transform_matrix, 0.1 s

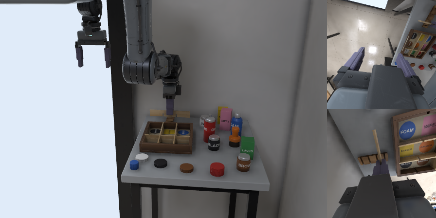R 431 -297 65, 1 0 -100, -100 2 -1, 3. L 320 -21 288, 0 0 -100, 0 -100 0, 94. Base. Camera -831 -408 555, 93 10 -35, 11 -99 0
right matrix: -0.025 -1.000 0.005 0.431 -1.000 0.025 0.000 -0.297 0.000 -0.005 -1.000 0.065; gripper: 0.003
left matrix: 1.000 0.000 -0.001 0.320 0.000 -1.000 0.000 -0.021 -0.001 0.000 -1.000 0.288; gripper: 0.094
base: 0.000 0.000 0.000

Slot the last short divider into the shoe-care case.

right matrix: -0.013 -1.000 0.000 0.377 -1.000 0.013 0.000 -0.301 0.000 0.000 -1.000 0.075; gripper: 0.000
left matrix: 1.000 0.000 0.000 0.320 0.000 -1.000 0.000 -0.021 0.000 0.000 -1.000 0.288
